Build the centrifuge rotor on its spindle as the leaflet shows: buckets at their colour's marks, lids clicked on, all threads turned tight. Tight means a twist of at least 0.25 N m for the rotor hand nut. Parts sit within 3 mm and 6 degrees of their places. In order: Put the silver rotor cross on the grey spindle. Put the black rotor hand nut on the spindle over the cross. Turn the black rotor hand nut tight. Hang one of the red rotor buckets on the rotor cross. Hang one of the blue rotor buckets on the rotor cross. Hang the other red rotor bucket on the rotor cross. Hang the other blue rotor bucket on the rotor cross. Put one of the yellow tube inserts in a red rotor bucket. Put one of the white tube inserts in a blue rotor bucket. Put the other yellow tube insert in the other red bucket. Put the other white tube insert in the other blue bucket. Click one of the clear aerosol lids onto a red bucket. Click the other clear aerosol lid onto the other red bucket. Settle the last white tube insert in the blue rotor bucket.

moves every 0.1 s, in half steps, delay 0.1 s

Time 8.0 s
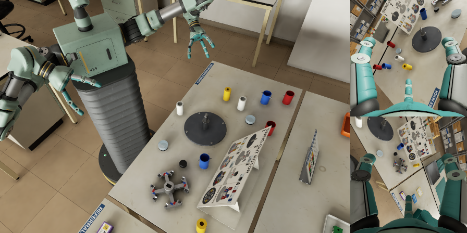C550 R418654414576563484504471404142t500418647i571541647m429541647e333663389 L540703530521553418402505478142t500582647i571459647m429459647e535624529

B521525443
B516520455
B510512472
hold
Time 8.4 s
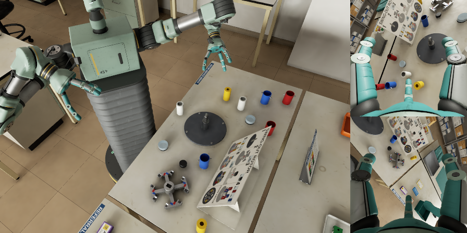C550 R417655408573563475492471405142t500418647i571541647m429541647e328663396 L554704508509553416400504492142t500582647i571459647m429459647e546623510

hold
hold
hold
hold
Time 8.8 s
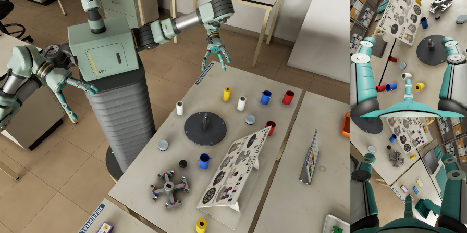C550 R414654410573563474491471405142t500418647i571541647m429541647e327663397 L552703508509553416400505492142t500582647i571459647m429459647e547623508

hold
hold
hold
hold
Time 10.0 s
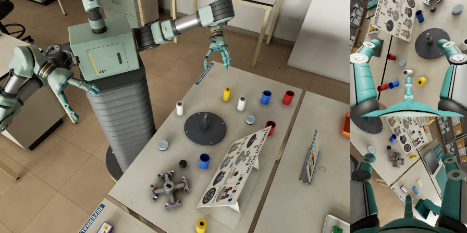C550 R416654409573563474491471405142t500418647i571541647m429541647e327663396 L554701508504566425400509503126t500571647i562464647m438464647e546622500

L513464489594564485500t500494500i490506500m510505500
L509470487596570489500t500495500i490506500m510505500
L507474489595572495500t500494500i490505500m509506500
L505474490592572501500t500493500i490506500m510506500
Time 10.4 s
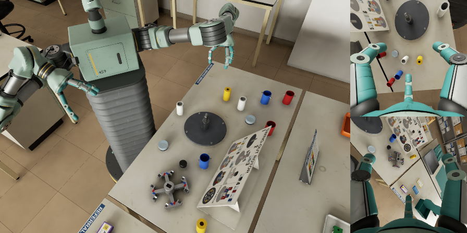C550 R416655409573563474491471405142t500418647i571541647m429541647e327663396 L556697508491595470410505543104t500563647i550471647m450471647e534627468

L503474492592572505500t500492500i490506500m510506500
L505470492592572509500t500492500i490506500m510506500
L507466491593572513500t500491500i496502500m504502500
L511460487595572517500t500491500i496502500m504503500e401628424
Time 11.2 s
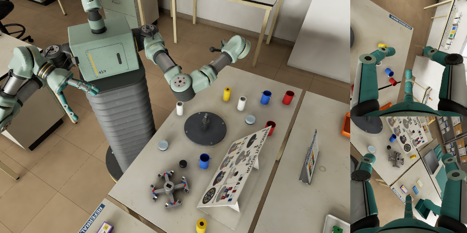C550 R415655409573563474491471405142t500418647i571541647m429541647e327662396 L560684506500566575469428562065t500545647i533481646m467481646e504666433

L535426451600560528500t500498500i506497501m494496501
L540420438600556530500t500503501
L542418426602552530500e440606516
L543416412606548529500e449600525
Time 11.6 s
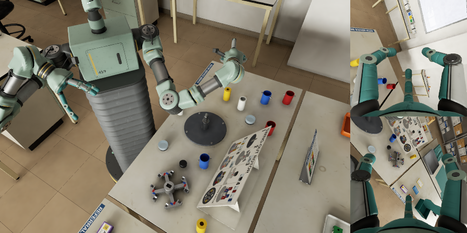C550 R415655409573563474491471405142t500418647i571541647m429541647e327662396 L567670498524517596498402518064t500541646i534481646m466480646e491686432

L542416400608544529500m499500500
L543418388610540527500
L540420379610536525500
L537426373612530521500
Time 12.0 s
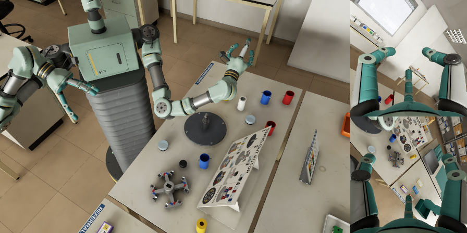C550 R415655409573563474491471405142t500418647i571541647m429541647e327662396 L575655481548466581510410457066t500541646i535480646m464480646e483702437

L531428366615526517500
L523434366617522512500
L513438367618520506500
L499444371619518498500
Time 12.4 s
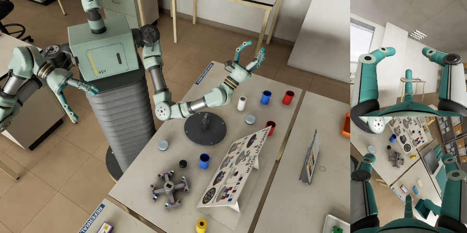C550 R415655409573563474491471405142t500418647i571541647m429541647e327662396 L580641454563429531506465407066t500541646i535480646m464480646e484719449

L484446378618516490500
L463454384618512482500
L443462388617512473500
L418478391614510465500
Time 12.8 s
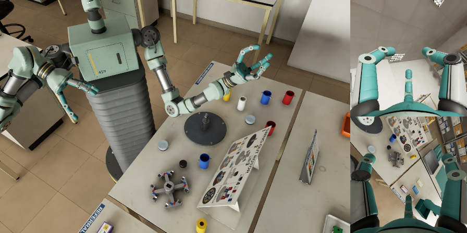C550 R415655409573563474491471405142t500418647i571541647m429541647e327662396 L577634434559421481499522403066t500541646i535480646m464480646e494728462

L400494396611512457500
L383516400608512448500
L375536407606512442500
L370560417603512436500
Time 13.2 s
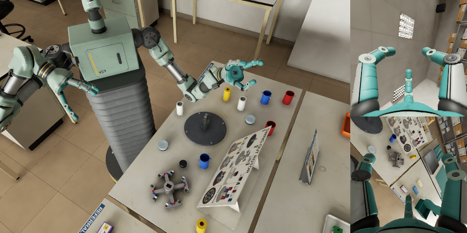C550 R416655409573563474491471405142t500418647i571541647m429541647e327662396 L560634415539437433507575434066t500541646i535480646m464480646e518729490

L371578425599514429500
L376596437594516425500
L383608448590520421500
L394620459587522416500
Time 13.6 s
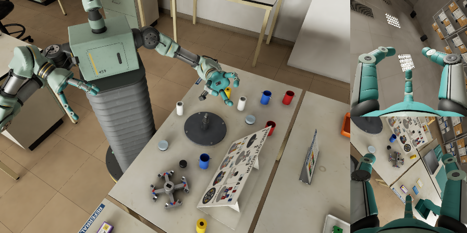C550 R416654409573563474491471405142t500418647i571541647m429541647e327662396 L539649401515473405538590480066t500541646i535480646m464480646e541709511

L404628470583526414500
L416636478577532411500
L421638482573540413500
L428642481569548412500
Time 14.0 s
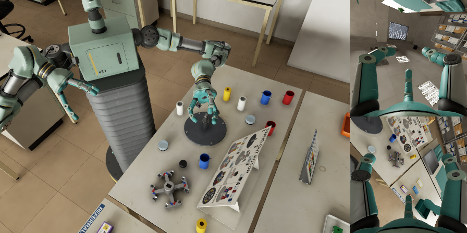C550 R416655409573563474491471405142t500418647i571541647m429541647e327662396 L523672395497516401577563508066t500541646i535480646m464480646e552684515

L430642479565556414500
L430646477560566418500
L430646473558574421500
L427648469553580427500e468518374
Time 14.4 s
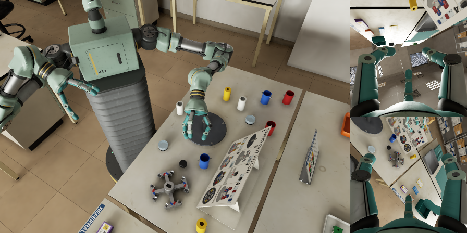C550 R416655409573563474491471405142t500418647i571541647m429541647e327662396 L511698391486554417598518495066t500541646i535480646m464480646e553679503

L423650464551588433500e454526361
L417652462548592440500
L414652457546598446500
L412652457543600450500
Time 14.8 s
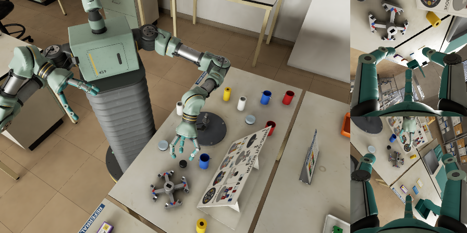C550 R416655409573563474491471405142t500418647i571541647m429541647e328662396 L499724386477582447585490449066t500541646i535480646m464480646e546682482

L414652457541602454500
L422646458539600454500
L436634459537596455500
L459608464530584459500
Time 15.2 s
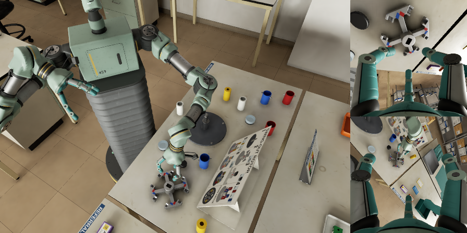C550 R415655409573563474491471405142t500418647i571541647m429541647e328662396 L485750379481596481539490409066t500541646i535480646m464480646e529688458

L479580470524568462500
L496550480515546471500
L503526488508528481500
L506510497503514490500
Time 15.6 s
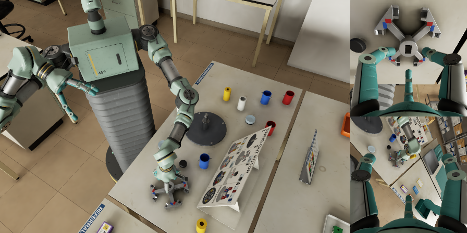C550 R415655409573563474491471405142t500418647i571541647m429541647e328662396 L482764374497600499502499400066t500541646i535480646m464480646e508692442

L504502500
hold
hold
hold
hold
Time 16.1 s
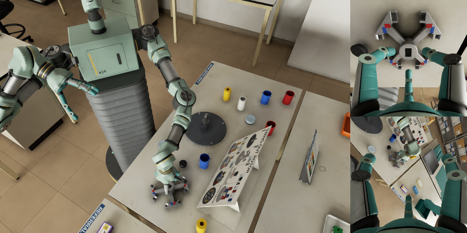C550 R415655409573563474491471405142t500418647i571541647m429541647e328662396 L482765374500600500498500400066t500541646i535480646m464480646e504692440

hold
hold
L501494506
hold
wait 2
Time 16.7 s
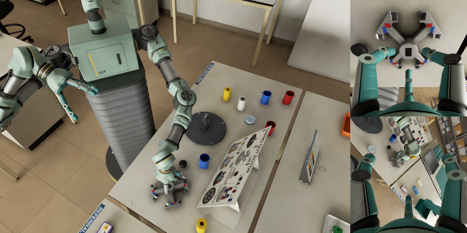C550 R415655409573563474491471405142t500418647i571541647m429541647e328662396 L482765374500600500498500400066t500541646i535480646m464480646e505692440

L502504504
L502512502
L502526504
L504534502
L504540504
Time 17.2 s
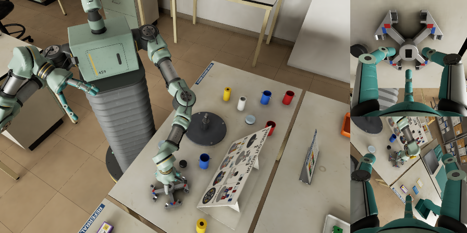C550 R415655409573563474491471405142t500418647i571541647m429541647e328662396 L483767374500600500498500400066t500541646i535480646m464480646e504693440

L502538504
L500530504
L500518502
hold
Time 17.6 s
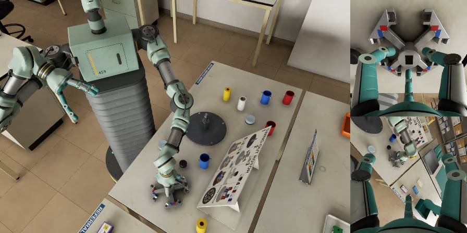C550 R415655409573563474491471405142t500418647i571541647m429541647e328662396 L483773374500600500498500400066t500541646i535480646m464480646e501696440

L502502504
hold
Lt500496500i496502500m504502500
Lt500488500i490506500m510506500
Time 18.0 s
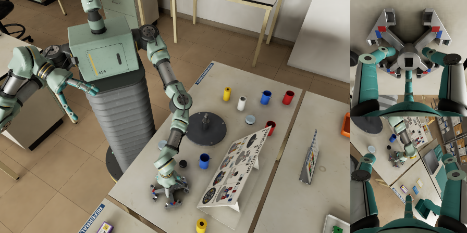C550 R415655409573563474491471405142t500418647i571541647m429541647e328662396 L483775374500600500498500400066t500541646i535480646m464480646e500697440

Li490506500m510506500
Li493504500m507504500
L500496504t500492497i490506496m510505496
Lt500479491i474515486m525514487
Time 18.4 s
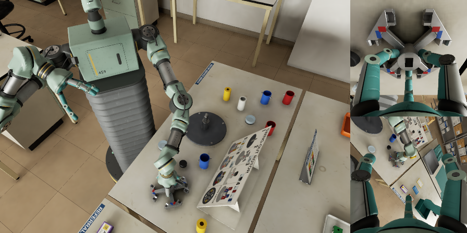C550 R415655409573563474491471405142t500418647i571541647m429541647e328662396 L483775374500600500498500400047t500532647i527484647m473485647e500697440

Lt500467482i461522472m538522473
Lt500466481i460523470m539522471
Li461523471m538523472
hold
hold
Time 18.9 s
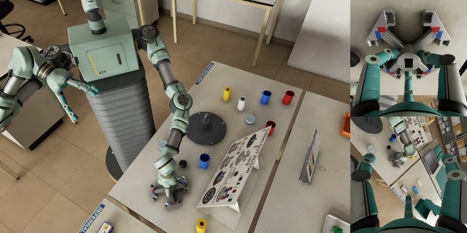C550 R415655409573563474491471405142t500418647i571541647m429541647e328662396 L483775374500600500498500400042t500529645i525485645m475485645e500697440

hold
hold
L500490504
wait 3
L502476504
L502456504500498500500
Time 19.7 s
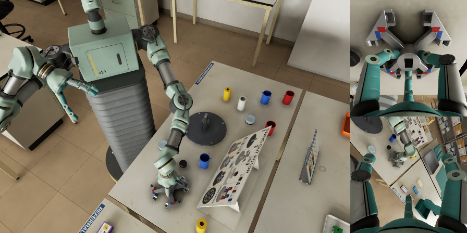C550 R415655409573563474491471405142t500418647i571541647m429541647e328662396 L483775374500600500498500400042t500529645i525485645m475485645e500697440

L500420502500492500500
L500388502500484500500
L500356504498474500500
L501348514500468500500t500468483m537525472e545416496
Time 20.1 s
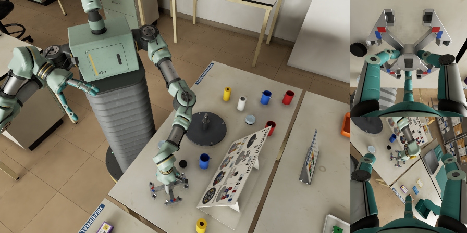C550 R415655409573563474491471405142t500418647i571541647m429541647e328662396 L483763374500600500503500400042t500529645i525485645m475485645e504693440

L502354538500460500500e559416510
L505374569500456500500e572418523
L506404599500452500500
L508434621502452500500
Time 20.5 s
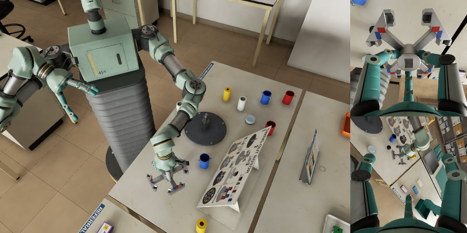C550 R415655409573563474491471405142t500418647i571541647m429541647e328662396 L483741380500600499525499403042t500530645i525485645m475485645e515680442

L509460632502450500500
L509478634502450500500
L513486630502450500500
L518492626502450502500
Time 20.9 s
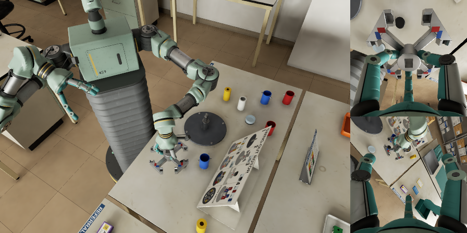C550 R415655409573563474491471405142t500418647i571541647m429541647e328662396 L485735401501600499551499414042t500529645i525485645m475485645e529672453

L528494621502450502500
L536494618502448502500
L549494613502448500500
L557494610502450500500
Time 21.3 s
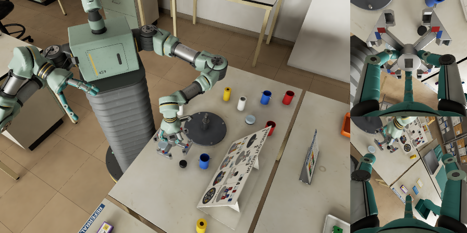C550 R415655409573563474491471405142t500418647i571541647m429541647e328662396 L490735420500600500574500432042t500529645i525485645m475486645e540669466

L570494603502450500500
L583492599500450500500i463525472
L595492592500450500500
L604492591500452500500
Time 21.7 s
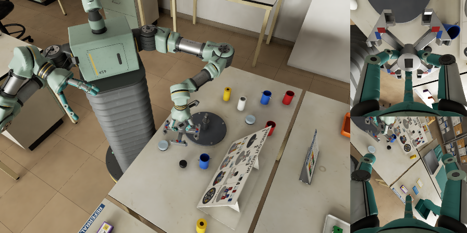C550 R416655409573563474491471405142t500418647i571541647m429541647e328662396 L502735437500600500590500456042t500530645i525485645m475485645e550667484

L608492589502454500500
L610492591502456500500
L603492593500460500500
L595494594500466498500
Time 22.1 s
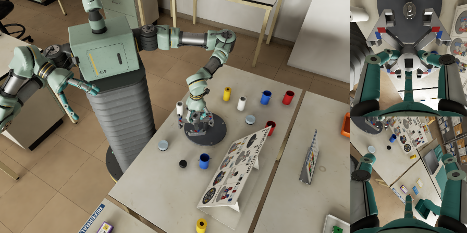C550 R416655409573563474491471405142t500418647i571541647m429541647e328662396 L523735453499600500599501484042t500530645i525485645m475486645e555664515

L576498588500474498500
L553502576500482498500
L531506553
L513508529500494500500
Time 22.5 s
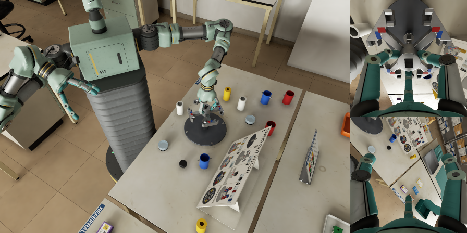C550 R416654409573563474491471405142t500418647i571541647m429541647e327662396 L534736465500600500600500496042t500530645i525485645m475486645e554663530

L503504512
hold
hold
hold
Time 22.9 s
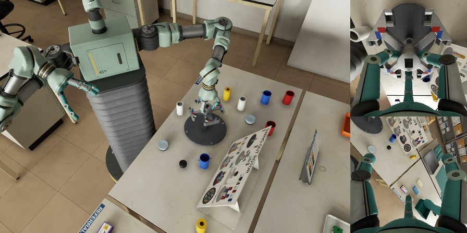C550 R416655409573563474491471405142t500418647i571541647m429541647e327663396 L535738467499600500600501498042t500530645i525485645m475486645e554663534

hold
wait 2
L496494500
L494496499
hold
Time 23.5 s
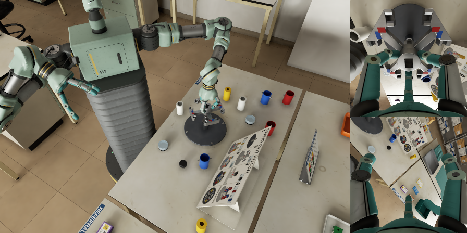C550 R416655409573563474491471405142t500418647i571541647m429541647e327662396 L535738467499600500600501498042t500530645i525485645m475486645e554663533

hold
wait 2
L498494500500502500500
L498498500
L498502498
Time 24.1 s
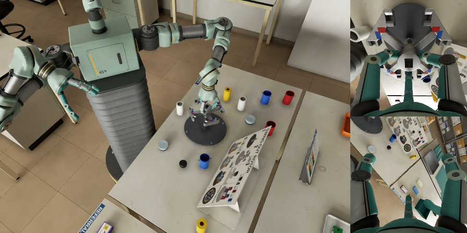C550 R416655409573563474491471405142t500418647i571541647m429541647e327662396 L534739467499600500600501498042t500530645i525485645m475486645e554663533

L498504500498502500500
L498504500
L496506502
L496506502500500498500
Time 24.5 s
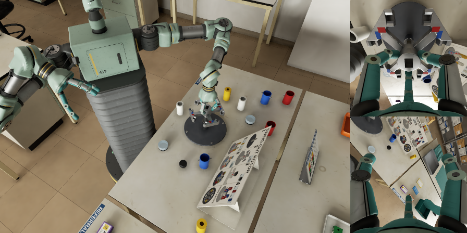C550 R416655409573563474491471405142t500418647i571541647m429541647e327662396 L535741467499600499600501497042t500530645i525485645m475486645e554663533

L496506502
L496504502
L498504502
L498504502
